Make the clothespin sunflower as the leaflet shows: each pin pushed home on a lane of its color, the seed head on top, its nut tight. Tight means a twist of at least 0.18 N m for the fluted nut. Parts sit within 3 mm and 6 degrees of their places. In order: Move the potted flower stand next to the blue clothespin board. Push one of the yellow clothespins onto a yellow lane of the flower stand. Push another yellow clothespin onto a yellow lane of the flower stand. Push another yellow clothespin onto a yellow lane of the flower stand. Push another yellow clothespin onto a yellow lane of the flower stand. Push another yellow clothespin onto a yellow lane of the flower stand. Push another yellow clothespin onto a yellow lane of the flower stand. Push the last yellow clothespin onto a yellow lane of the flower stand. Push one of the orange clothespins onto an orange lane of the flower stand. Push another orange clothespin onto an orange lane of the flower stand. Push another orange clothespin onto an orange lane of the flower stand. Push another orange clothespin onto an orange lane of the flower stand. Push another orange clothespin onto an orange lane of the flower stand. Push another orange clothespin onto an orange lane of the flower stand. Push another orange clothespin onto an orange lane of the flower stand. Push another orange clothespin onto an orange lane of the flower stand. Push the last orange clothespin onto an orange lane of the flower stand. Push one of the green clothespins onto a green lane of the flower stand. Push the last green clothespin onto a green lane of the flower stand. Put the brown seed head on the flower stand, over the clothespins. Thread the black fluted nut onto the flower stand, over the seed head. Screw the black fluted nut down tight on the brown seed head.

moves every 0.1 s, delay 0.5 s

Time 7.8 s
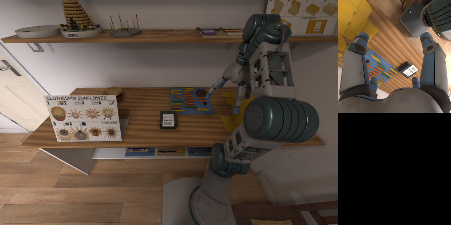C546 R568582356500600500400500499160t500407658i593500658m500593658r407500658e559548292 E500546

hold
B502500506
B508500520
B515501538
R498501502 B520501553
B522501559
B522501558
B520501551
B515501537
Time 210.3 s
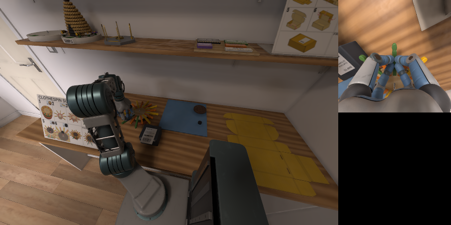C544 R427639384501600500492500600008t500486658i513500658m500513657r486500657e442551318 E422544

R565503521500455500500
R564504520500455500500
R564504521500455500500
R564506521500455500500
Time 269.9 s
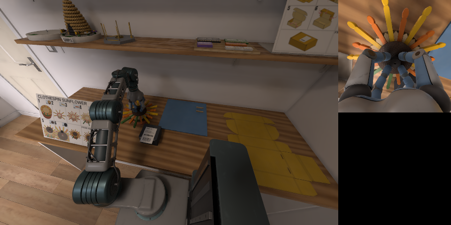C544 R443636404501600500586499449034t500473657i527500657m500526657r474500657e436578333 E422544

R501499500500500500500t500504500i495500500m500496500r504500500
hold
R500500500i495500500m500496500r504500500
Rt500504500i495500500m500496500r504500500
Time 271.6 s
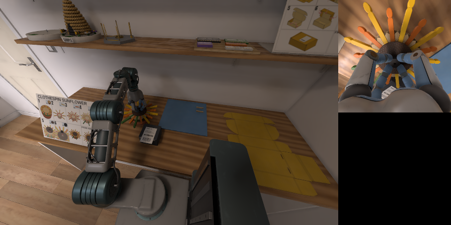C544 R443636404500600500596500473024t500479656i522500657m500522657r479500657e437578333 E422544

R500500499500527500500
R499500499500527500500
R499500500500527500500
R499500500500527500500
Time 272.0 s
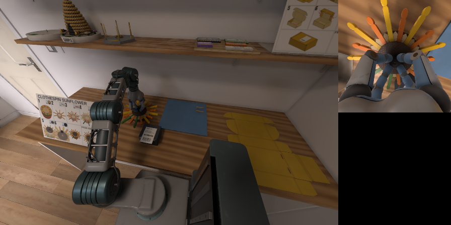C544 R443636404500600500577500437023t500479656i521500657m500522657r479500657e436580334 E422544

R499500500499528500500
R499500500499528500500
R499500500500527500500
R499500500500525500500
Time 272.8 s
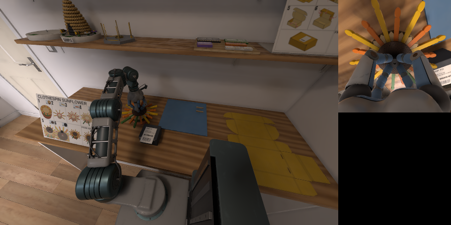C544 R443636404500600500505500400022t500480656i521500657m500521656r479500656e433580338 E422544

Rt500504498i492500497m500493497r507500497
Rt500499500i501500500m500501500r499500500
Rt500497500i503500500m500503500r497500500
Rt500495500i505500500m500505500r495500500
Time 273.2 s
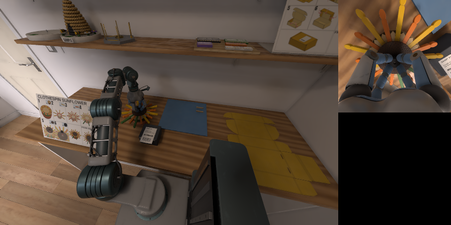C544 R443636404500600500481500402022t500480656i520500657m500520656r480500656e433580339 E422544

Rt500493500i507500499m500507500r493500500
Rt500494501r494500501
Rt500497501i504500500
hold
Ri500500501
hold
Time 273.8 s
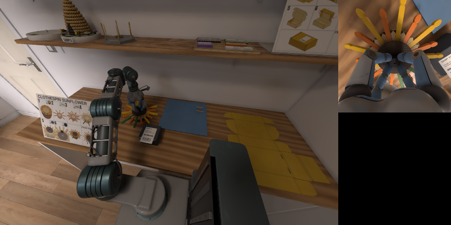C544 R443636404500600500481500402028t500476656i524500657m500524657r477500657e433580339 E422544

hold
R500500500500492500500t500501500i497500499m500498500r503500499
R500499500500486500500t500505498i490500496m500492497r510500496
R500499499500489500500t500501500i496500499m500498500r503500499
R501500500t500505498i490500497m500492497r509500497
R500500500t500499501i500500501m500501501r499500501
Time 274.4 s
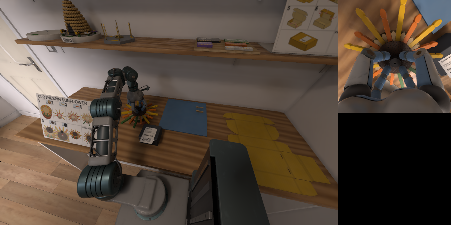C544 R443636404500600500481500402039t500471657i530500658m500529657r471500657e433580339 E422544

Rt500498501i505500502m500503502r495500502
Rt500501501i504500501
Rt500503501
hold
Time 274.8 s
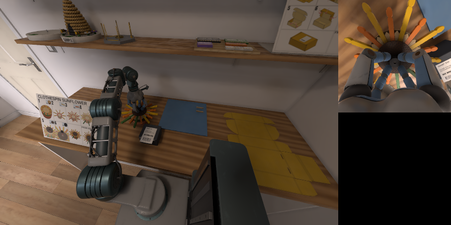C544 R443636404500600500495500400032t500474656i524500656m500525656r477500655e433580338 E422544

Rt500504500
Rt500505500
Rt500502499i498500499m500496499r503500499
Rt500507496i488500495m500487494r512500495
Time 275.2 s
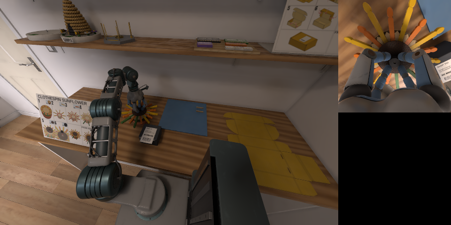C544 R443636404500600500496500400034t500473657i526500657m500527657r474500657e433580338 E422544

Rt500514492i478500490m500477489r522500490
Rt500519490i473500486m500473485r527500486
Ri476500487m500476487r522500488
R500499499500502500500t500517491
R500499500500510500500
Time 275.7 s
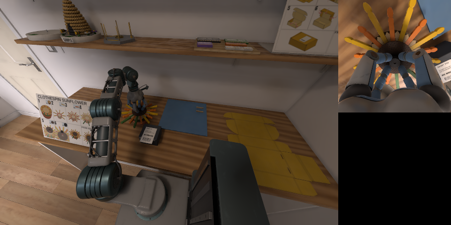C544 R443636404500600500495500400030t500478658i527500657m500527658r473500657e433580338 E422544

R500499500500519500500
R500499499500524500500
R500500499500525500500
R500500499499524500500
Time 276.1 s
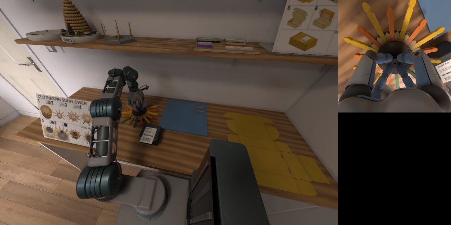C544 R443636404500600500495500400023t500479656i522500655m500521655r480500655e433580338 E422544

R499500500499524500500
R499500500500525500500
R499500499500524500500
R499500499500515500500
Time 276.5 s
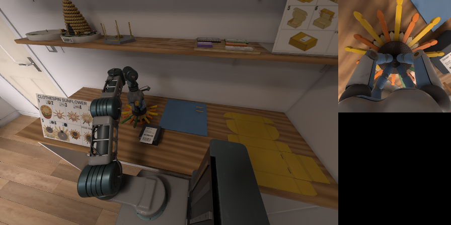C544 R443636404500600500472500404022t500480656i521500655m500521655r480500655e433580340 E422544

R500500500
hold
hold
R500500500500500500500
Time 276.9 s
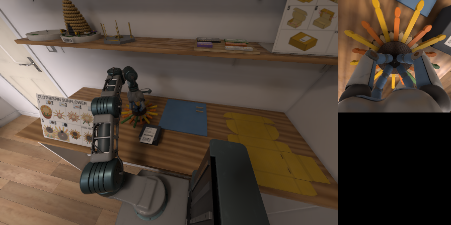C544 R443636404500600500439500420022t500480656i521500655m500521655r480500655e432580342 E422544

hold
hold
hold
hold
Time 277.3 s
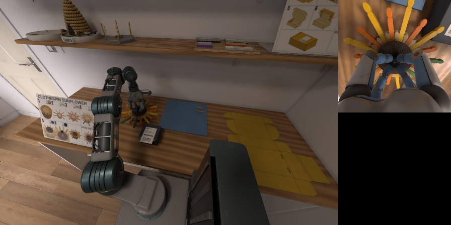C544 R443636404500600500430500429022t500480656i521500655m500521655r480500655e432580343 E422544

Rt500508496i488499494m500488494r511499494
Rt500500501i501500500m500499500r501500500
Rt500498500i502500500m500502500r498500500
Rt500496500i504500500m500504500r496500500
Ri502500500
Rr498500500
Rt500497501i501500501m500502501r498500501
Rt500496501i503500501m500503501r497500502
Rt500496501i504500502m500503502r496500502
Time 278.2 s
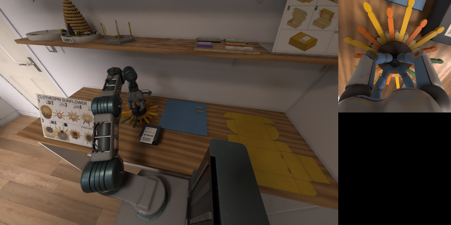C544 R443636404500600500430500428025t500478657i523500655m500522656r479500655e432580343 E422544

Rm500503502r496500502
Rm500502501
hold
Rt500499500i501500500m500501500
R500497500500499500500t500489500i511500500m500511500r489500500
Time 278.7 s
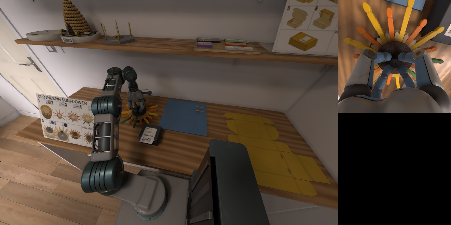C544 R443636404500600500430500429033t500474657i525500656m500526656r475500656e432580343 E422544

R500492500500497500500
R500484500500494500500
R500476499500490500500
R500468498500487500500
R499464497500486500500e511464493
R499465495500487500500e514466491
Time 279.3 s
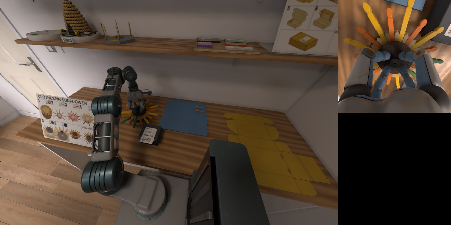C544 R443636404500600500430500428042t500469657i530500657m500531658r470500657e432580343 E422544

R499471492500488501500e517471486
R498478490500491501500e516479485
R498485491500494500500e513486487
R499491495e508491492
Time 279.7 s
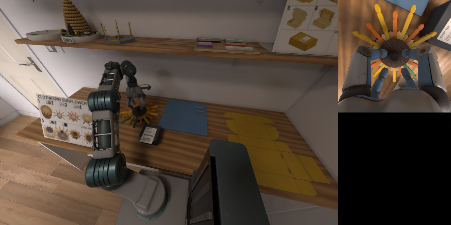C544 R443626403500600500441500419060t500460657i539500657m500539657r461500657e434570340 E422544

R500496498499499501500e504497497
Re501500500
R500500500500500500500
hold
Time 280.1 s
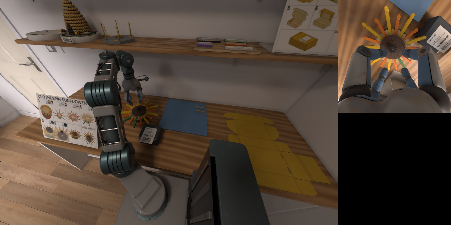C544 R442613400500600501456501410060t500460657i539500657m500540657r461500657e440557335 E422544

hold
hold
hold
hold
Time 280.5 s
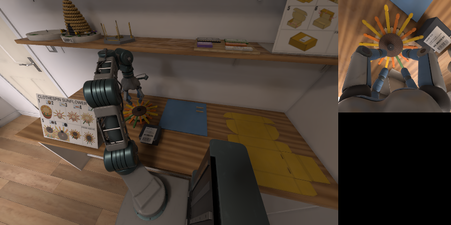C544 R442611399499600500459500409060t500460657i539500657m500540657r461500657e442555333 E422544

hold
hold
hold
hold
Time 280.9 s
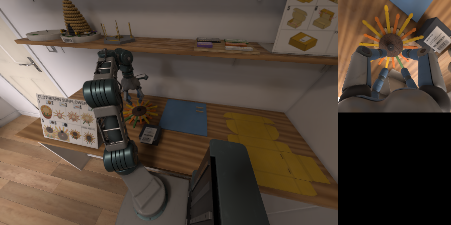C544 R442611399500600500458500409060t500460657i539500657m500540657r461500657e442555333 E422544

hold
hold
hold
hold
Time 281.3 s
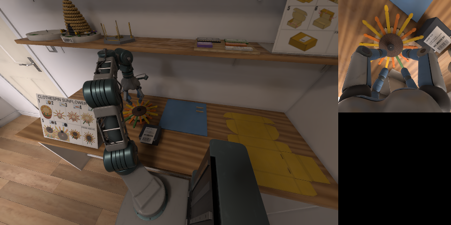C544 R442611399500600500458500409060t500460657i539500657m500540657r461500657e442555333 E422544

hold
hold
hold
hold
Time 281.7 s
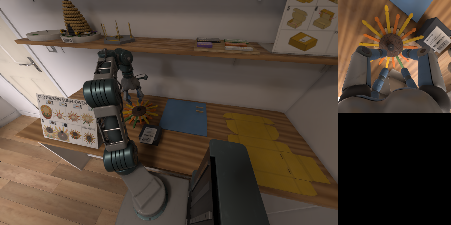C544 R442611399500600500458500409060t500460657i539500657m500540657r461500657e442555333 E422544

done
